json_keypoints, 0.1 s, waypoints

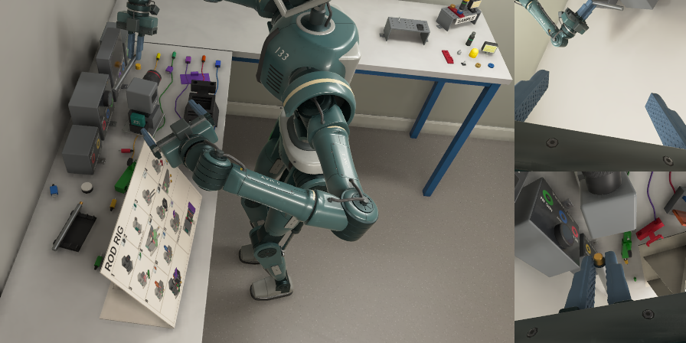R 510 -196 256, 15 41 -90, -94 35 0, 13. L 410 288 458, 36 -90 -25, 87 42 -28, 110. Base. Camera 403 1054 1226, -16 -61 -77, -99 14 10
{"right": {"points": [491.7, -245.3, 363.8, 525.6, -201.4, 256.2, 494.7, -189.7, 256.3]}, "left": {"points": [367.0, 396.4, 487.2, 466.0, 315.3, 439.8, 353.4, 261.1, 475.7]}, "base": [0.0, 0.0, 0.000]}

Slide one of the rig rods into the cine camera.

{"right": {"points": [491.0, -245.2, 363.6, 519.6, -198.5, 256.4, 501.0, -191.2, 256.5]}, "left": {"points": [366.9, 397.2, 486.6, 465.9, 316.1, 439.2, 353.3, 261.9, 475.1]}, "base": [-15.7, -35.4, -0.013]}
